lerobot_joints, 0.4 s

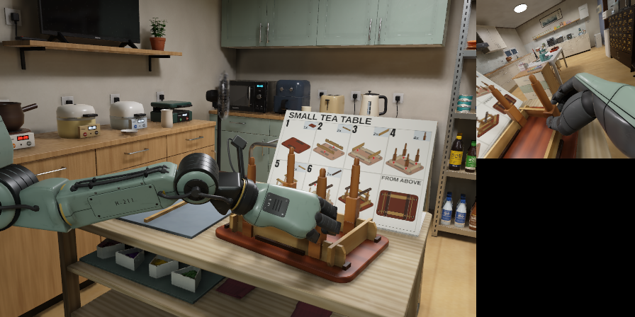R joints 69 11 93 15 -39 50, 406 -602 97, 80 -24 -55, -26 -96 5, 21, tips 20 36 149, 31 77 150, 8 76 150, -13 52 68. Torso joints 655. Base. Camera -320 -729 381, 90 37 -22, 38 -92 2
{"j1.pos": 68.9, "j2.pos": 11.1, "j3.pos": 92.7, "j4.pos": 15.4, "j5.pos": -39.4, "j6.pos": 49.7, "grip.pos": 18, "thumb_x.pos": 19.6, "thumb_y.pos": 36.2, "thumb_z.pos": 148.5, "index_x.pos": 30.7, "index_y.pos": 77.0, "index_z.pos": 150.0, "middle_x.pos": 7.8, "middle_y.pos": 76.0, "middle_z.pos": 149.9, "ring_x.pos": -13.4, "ring_y.pos": 51.8, "ring_z.pos": 67.6, "t1.pos": 654.8, "forward.pos": 0.0, "left.pos": 0.0, "turn_left.pos": 0.0}

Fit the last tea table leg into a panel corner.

{"j1.pos": 68.9, "j2.pos": 10.9, "j3.pos": 91.8, "j4.pos": 15.6, "j5.pos": -38.5, "j6.pos": 49.5, "grip.pos": 15, "thumb_x.pos": 19.8, "thumb_y.pos": 37.2, "thumb_z.pos": 148.0, "index_x.pos": 30.7, "index_y.pos": 76.5, "index_z.pos": 149.5, "middle_x.pos": 7.8, "middle_y.pos": 75.5, "middle_z.pos": 149.4, "ring_x.pos": -13.3, "ring_y.pos": 51.8, "ring_z.pos": 67.6, "t1.pos": 654.8, "forward.pos": 0.1, "left.pos": 0.0, "turn_left.pos": 0.0}
